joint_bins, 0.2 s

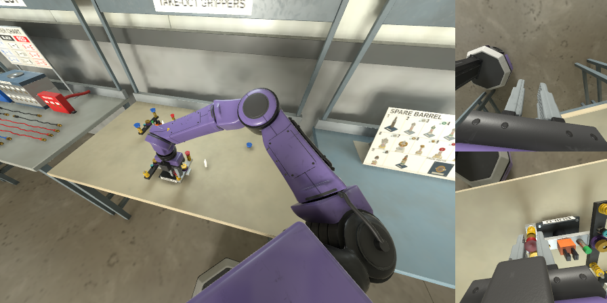R joints 112 7 51 77 102 75 77, 548 -30 114, 0 0 -100, 70 71 0, 22. L joints 134 104 62 126 -37 -137 2, 351 429 221, 0 0 -100, 96 27 0, 26. Torso joints 735. Base. Head -30 48. Camera 119 -39 669, 58 -33 -75, -50 -87 0

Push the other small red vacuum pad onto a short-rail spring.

128 128 128 127 128 129 127 95 128 128 128 128 128 128 128 71 128 128 128 128 128 128
